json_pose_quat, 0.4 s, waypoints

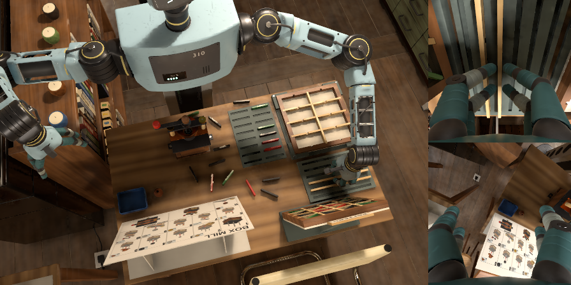R 286 -393 353, 0 0 -100, -50 87 0, 112, tips 19 -66 131, 19 66 131, -19 66 131, -19 -66 131. L 461 451 36, 0 -1 -100, -100 1 0, 8, tips 19 12 131, 19 -12 131, -19 -12 131, -19 12 131. Base. Camera 686 -37 1232, -35 6 -93, 23 97 -2
{"right": {"position": [0.286, -0.393, 0.353], "rotation": [0.000, 0.257, -0.966, 0.000], "gripper": 0.112, "thumb": [0.019, -0.066, 0.131], "index": [0.019, 0.066, 0.131], "middle": [-0.019, 0.066, 0.131], "ring": [-0.019, -0.066, 0.131]}, "left": {"position": [0.461, 0.451, 0.036], "rotation": [0.002, 0.704, -0.710, 0.003], "gripper": 0.008, "thumb": [0.019, 0.012, 0.131], "index": [0.019, -0.012, 0.131], "middle": [-0.019, -0.012, 0.131], "ring": [-0.019, 0.012, 0.131]}, "base": [0.000, 0.000, 0.000]}

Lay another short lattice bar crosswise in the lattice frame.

{"left": {"position": [0.461, 0.454, 0.017], "rotation": [0.000, 0.703, -0.711, 0.001], "gripper": 0.009, "thumb": [0.019, 0.013, 0.131], "index": [0.019, -0.013, 0.131], "middle": [-0.019, -0.013, 0.132], "ring": [-0.019, 0.013, 0.132]}}
